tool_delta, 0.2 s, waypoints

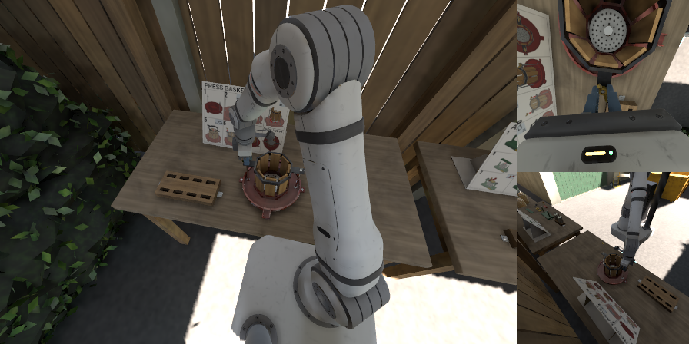R -46 617 467, 0 100 1, 2 1 -100, 14. Base. Camera 784, 0 83 55, 100 0 0

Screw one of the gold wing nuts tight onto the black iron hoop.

R500500501500500575494
